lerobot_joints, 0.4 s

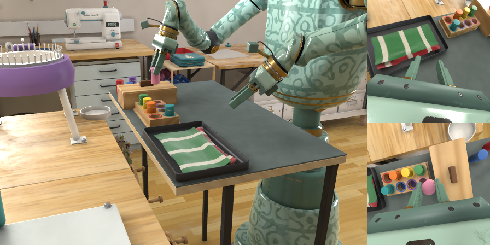R joints 43 21 -34 103 76 -133 86, 527 -174 139, 37 0 -93, 0 -100 0, 29. L joints 87 68 -117 135 32 -47 -103, 408 192 123, 58 -40 -71, -57 -82 -1, 39. Torso joints 413. Base. Camera 884 1049 427, -33 -87 -35, -94 35 1
{"right_j1.pos": 42.9, "right_j2.pos": 20.8, "right_j3.pos": -33.7, "right_j4.pos": 103.4, "right_j5.pos": 76.4, "right_j6.pos": -132.9, "right_j7.pos": 86.2, "right_grip.pos": 26, "left_j1.pos": 87.3, "left_j2.pos": 67.8, "left_j3.pos": -117.0, "left_j4.pos": 135.5, "left_j5.pos": 32.1, "left_j6.pos": -46.9, "left_j7.pos": -102.5, "left_grip.pos": 35, "t1.pos": 413.3, "forward.pos": 0.0, "left.pos": 0.0, "turn_left.pos": 0.0}

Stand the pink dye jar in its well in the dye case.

{"right_j1.pos": 43.2, "right_j2.pos": 17.1, "right_j3.pos": -36.8, "right_j4.pos": 99.7, "right_j5.pos": 70.5, "right_j6.pos": -128.6, "right_j7.pos": 85.0, "right_grip.pos": 23, "left_j1.pos": 87.3, "left_j2.pos": 67.8, "left_j3.pos": -117.0, "left_j4.pos": 135.5, "left_j5.pos": 32.1, "left_j6.pos": -46.9, "left_j7.pos": -102.6, "left_grip.pos": 35, "t1.pos": 413.2, "forward.pos": 0.0, "left.pos": 0.0, "turn_left.pos": 0.0}
